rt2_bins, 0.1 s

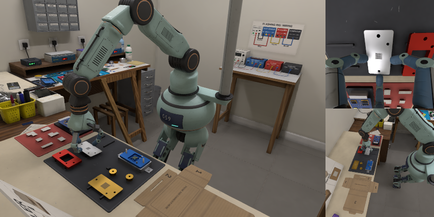R 516 -90 14, -1 0 -100, 86 -52 -1, 53, tips 0 -37 138, 29 17 134, -29 16 134. Base. Camera 929 559 514, -75 -52 -41, -59 80 6

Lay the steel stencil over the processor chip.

0 128 128 130 128 131 129 186 128 128 128 128 128 128 128 128 128 128 128 128
